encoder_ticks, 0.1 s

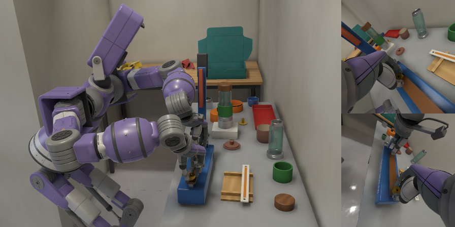R joints 127 63 -84 86 119 -73 -50, 547 -265 101, 0 1 -100, 32 95 1, 19, tips 15 29 124, 24 64 125, 6 62 125, -10 42 56. L joints 140 -11 -101 65 90 -116 146, 525 -67 101, -1 0 -100, -24 -97 0, 20, tips 15 -29 124, 24 -63 125, 6 -64 125, -10 -42 56. Torso joints 298. Base. Camera 827 -1176 682, -32 87 -37, 95 32 -6
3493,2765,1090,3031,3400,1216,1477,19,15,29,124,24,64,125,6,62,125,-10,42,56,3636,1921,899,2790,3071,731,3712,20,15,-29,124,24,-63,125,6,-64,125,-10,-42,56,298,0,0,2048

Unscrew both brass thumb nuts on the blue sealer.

3494,2768,1090,3037,3398,1218,1483,4,15,34,123,23,60,125,6,60,124,-10,42,56,3638,1923,899,2796,3069,733,3708,5,15,-34,123,24,-60,124,6,-61,124,-10,-42,56,298,0,0,2048
